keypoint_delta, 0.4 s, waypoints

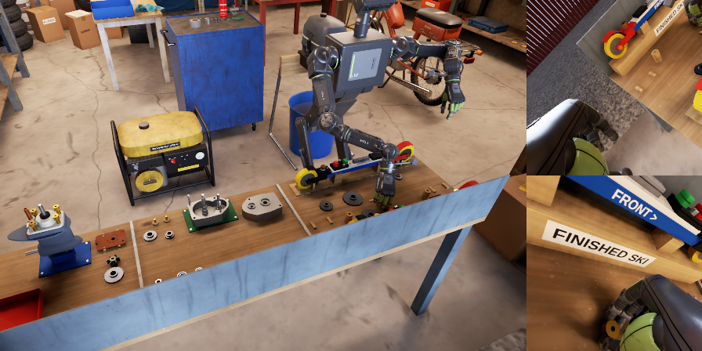R 531 1073 1126, 0 100 0, -16 0 -99, 15, tips 15 30 124, 21 61 125, 4 59 125, -13 54 121, -27 56 109. L 875 865 1523, -1 100 -1, -11 0 99, 23, tips 15 -21 125, 15 -73 126, 6 -43 74, -10 -40 66, -21 -39 59. Base. Camera 1089, 1 64 77, 100 -1 0

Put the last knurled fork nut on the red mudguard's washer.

R500475500497499485502499514t501509498i500494498m500495498r500500500l500501500 L500500500500500496499500505t500500500i499500500m500500500r500500500l500500500 B500500500
